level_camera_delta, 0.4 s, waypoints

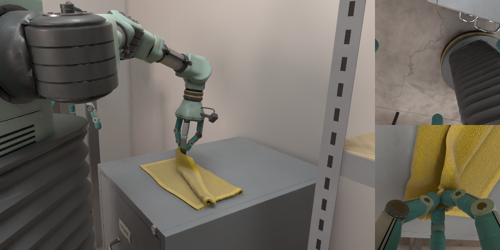R -3 319 936, -14 99 -4, -94 -14 -30, 4, tips 0 -6 147, 10 7 147, -10 7 146. L -336 234 884, 0 100 0, 98 0 -21, 142, tips 0 82 147, 71 -41 147, -71 -41 147. Camera 394, 0 26 97, 100 -1 0

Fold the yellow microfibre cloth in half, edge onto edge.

R450499486493521508540t500533474i462477462m536478465 L499500500500500500500
